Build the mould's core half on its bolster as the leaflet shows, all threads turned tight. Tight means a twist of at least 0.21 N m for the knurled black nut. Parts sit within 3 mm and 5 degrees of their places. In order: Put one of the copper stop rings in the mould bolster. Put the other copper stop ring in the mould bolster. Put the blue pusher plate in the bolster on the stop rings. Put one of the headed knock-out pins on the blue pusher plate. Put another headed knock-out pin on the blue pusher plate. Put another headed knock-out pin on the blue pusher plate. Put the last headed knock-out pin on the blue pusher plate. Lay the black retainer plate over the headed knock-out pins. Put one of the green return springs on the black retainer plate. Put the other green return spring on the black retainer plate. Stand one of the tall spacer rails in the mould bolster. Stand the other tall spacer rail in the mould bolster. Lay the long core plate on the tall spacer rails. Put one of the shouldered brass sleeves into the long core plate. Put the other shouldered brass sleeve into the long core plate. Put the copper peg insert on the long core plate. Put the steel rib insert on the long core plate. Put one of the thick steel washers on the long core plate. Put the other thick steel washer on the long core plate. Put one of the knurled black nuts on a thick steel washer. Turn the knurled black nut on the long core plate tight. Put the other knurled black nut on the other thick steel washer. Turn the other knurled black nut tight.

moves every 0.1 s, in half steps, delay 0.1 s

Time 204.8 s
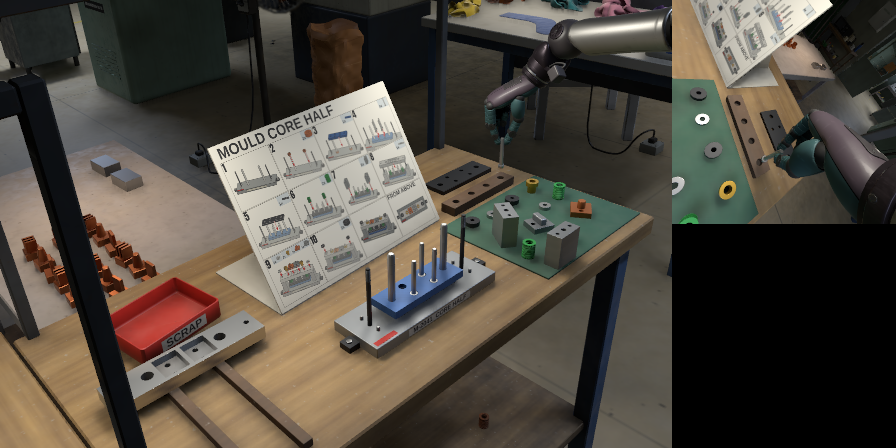C530 R580642584500600500401500516000t515536624i516555626m507543567r490540560l479540554e656568512

R453390412500492500500m500501498r500501498l500500498e543418495
R440412392500490500500
R432430378500488502500
R429448372500486502500m500500499r499501499l500501499
R427460367500486502500e495444493
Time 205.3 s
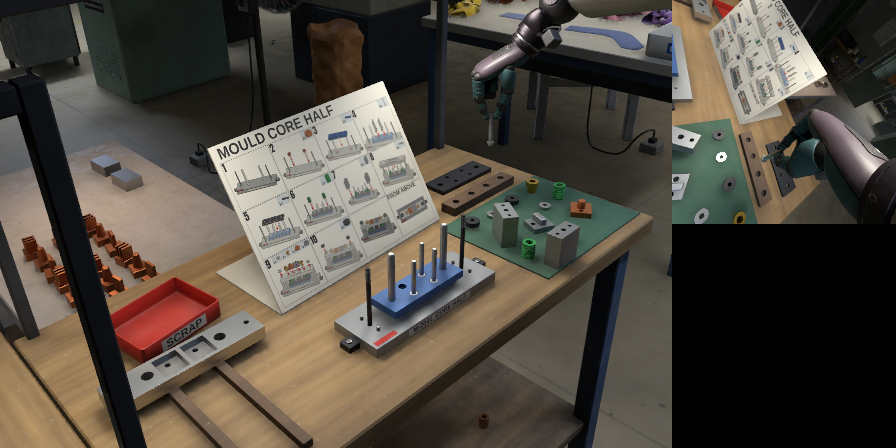C530 R566623562499600501400499509000t515536624i516555626m507544565r490541558l479540552e663550511

R426470365500486502500e483452495
R424478363500488502500e474456496
R424484363500488502500
R424488363498486502500
R424494365498486502500
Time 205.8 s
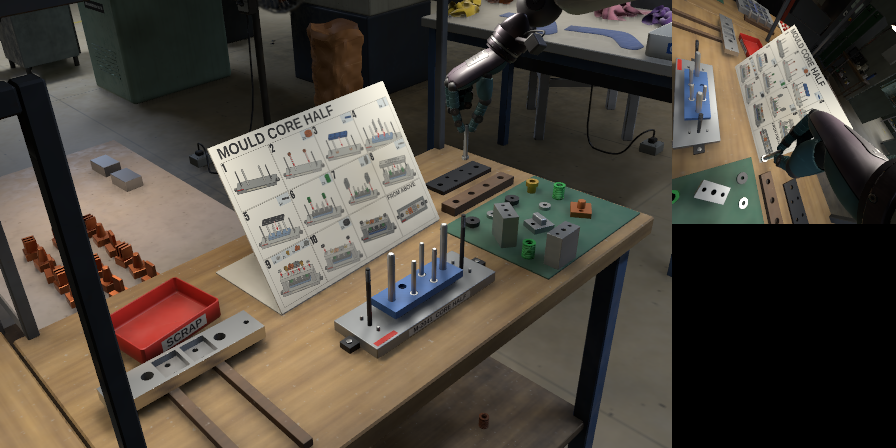C530 R549618532498600501400498499000t515536624i516555626m507544565r490542557l478541552e657539509

R424498365500486502500e432462494
R424498363500486502500e425462490
R426500363500486502500e417464487
R426508365500488502500e407466484
R427524369500488502500
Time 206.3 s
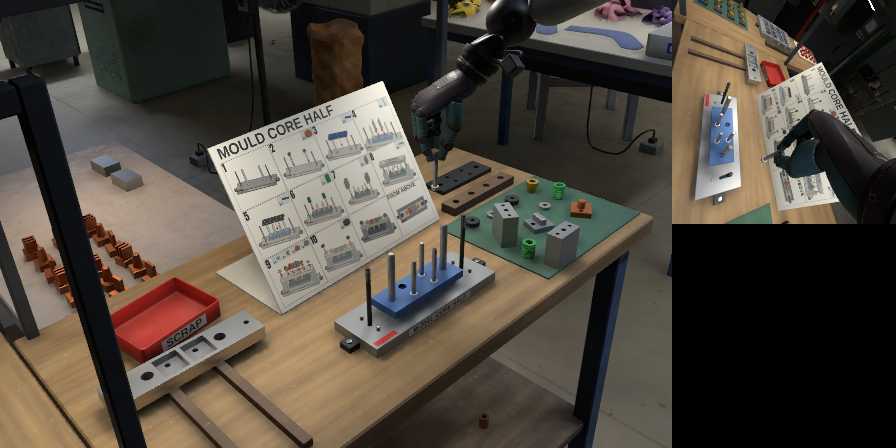C530 R529619500497600500401497487000t515536624i516555626m507544565r490542557l478541552e640530507

R434550379500488502500
R443578394500490502500
R460606421500492502500
R473618449
R490602474
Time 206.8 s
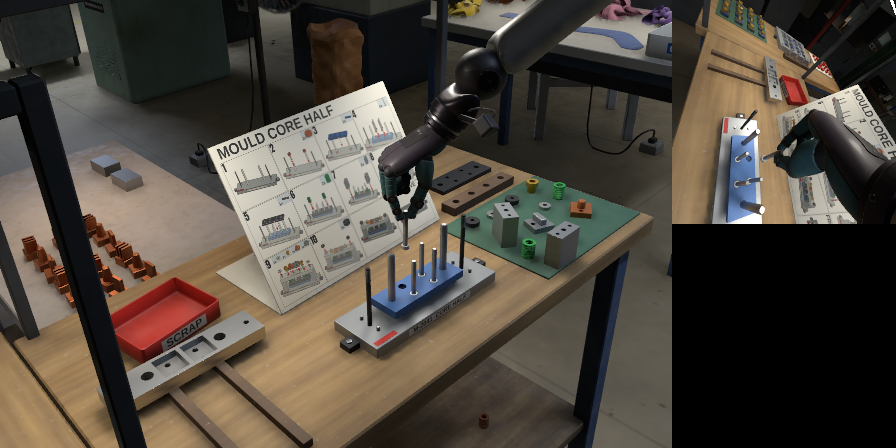C530 R519637482497600500402497481000t515536624i516555626m507544565r490542557l478541552e616531503

R500574490
R503538496
hold
hold
hold
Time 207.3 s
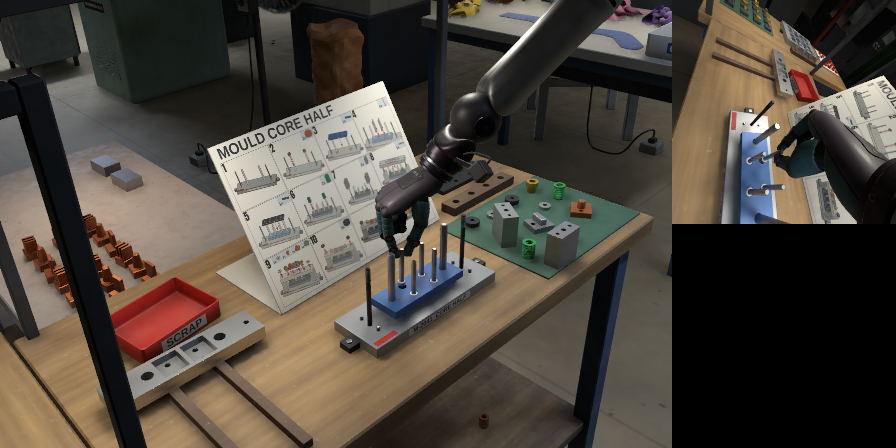C530 R518647480496600500402496481000t515536624i516555626m507544565r490542557l478541552e609534501

hold
R502498500500498498500
R502500500501498496500
R504504501
R504506501
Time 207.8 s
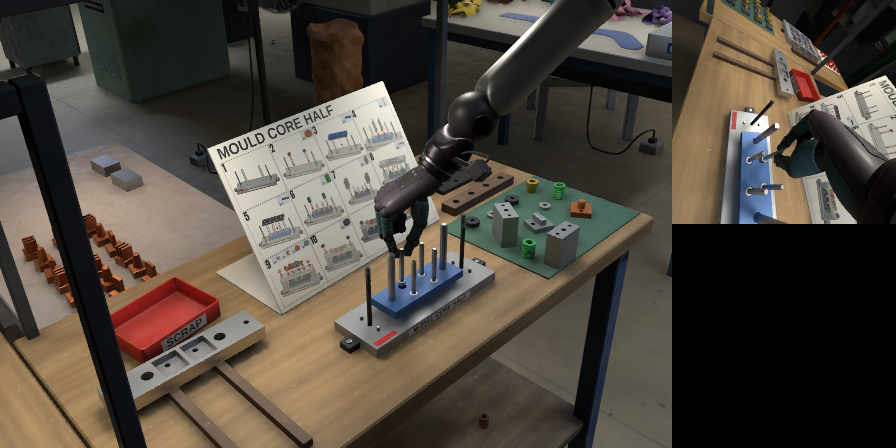C530 R518647481498600500402498480000t515536624i516555626m507544565r490542557l478541552e610536502

R502508498
R502508498
R502508498
R504508501
hold
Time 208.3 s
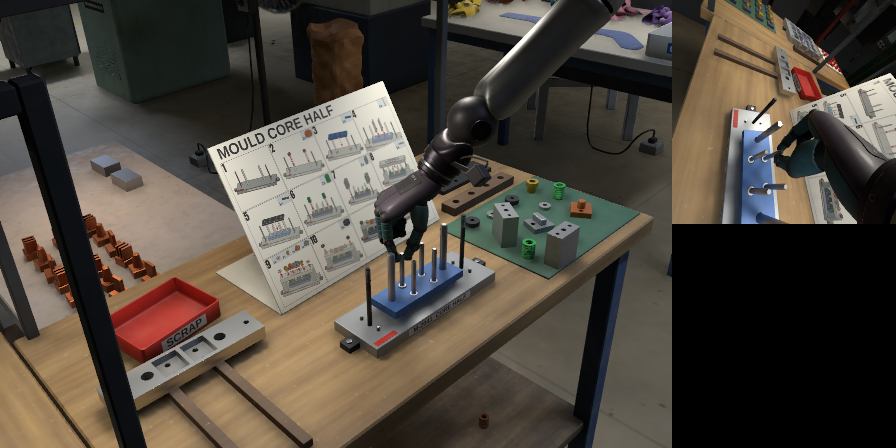C530 R518649481498600500402498480000t515536624i516555626m507544565r490542557l478541552e609537502

hold
R502500498
R502500498
hold
Rt501506498i501494498
Rt500502499i500498499
Rt500499500i500501500
Rt500497500i500503500
Rt500495500i499505500
Rt500493500i499508500m500499503r500500503l500499503
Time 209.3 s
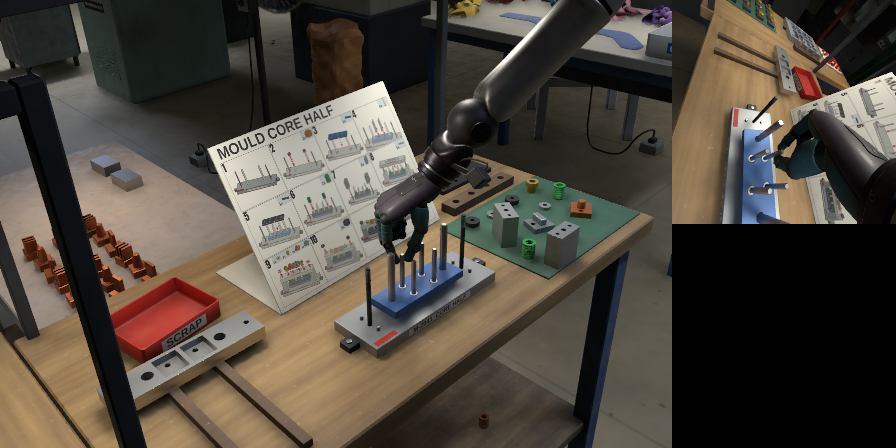C530 R518650481498600500402498480002t515534624i516557626m507544565r490542557l478541552e609538502

Rt500497500i499506500m500498504r500499504
Rm500499507
R502494498l501498503
R502482498m499501504r500500502l501498503
R502466498i500499500m499500502r500500502e519494507
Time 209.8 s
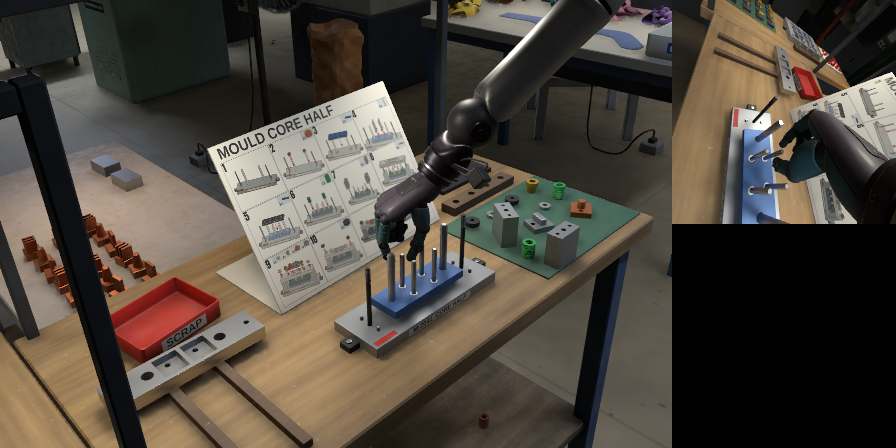C530 R518649481498600500402498480008t515530624i515563626m507543572r490541562l479538557e609537502

R504456501m500500502r500500502e525488508
R504454501m500500502r500500502l500500501
R504468499m500501501r500500502
Rr500500502l500501501
hold
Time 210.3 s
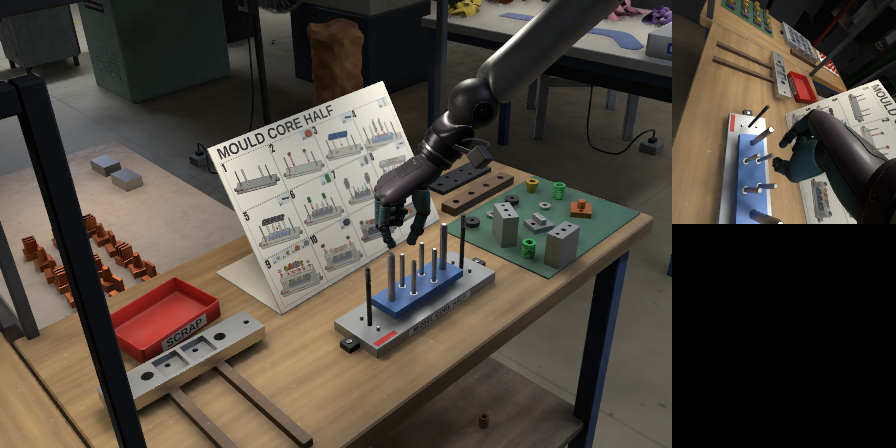C530 R518641481498600500402498480008t515531624i515563626m506543574r490541565l478538559e613534502

Rr500500501l501501501
hold
Ri500501500
Rt500496501i500507501m500500504r500499501
Rt500483502i501520502m499501519r500497512l500499504
Rt500468501i503530501m498522542r499508538l501500526
Rt500463498i505534498m497555546r495544554l497523546
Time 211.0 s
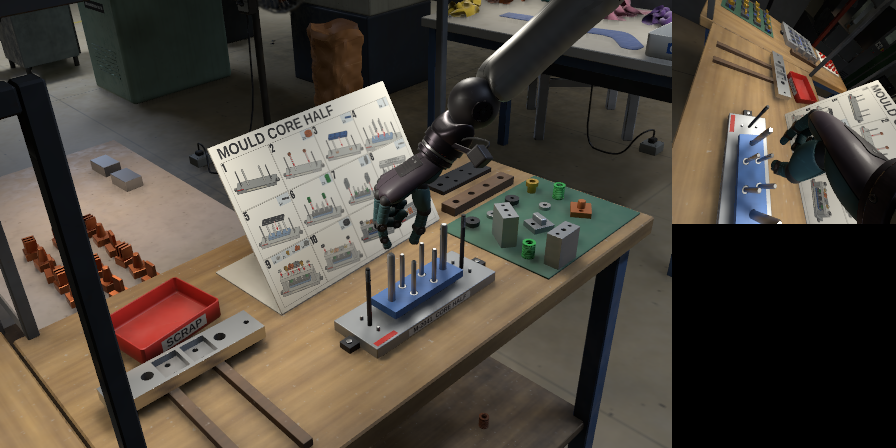C530 R518641481498600500402498480032t515516626i516581628m505545594r490537580l480537566e613534502

Rt500472496i504523497m499554531r498567542l492558541
Ri503514497m500539510r499552520l492560520
Rm500519500r501525501l496541498
Rt500498500r500511498l500517493
Rl500508496
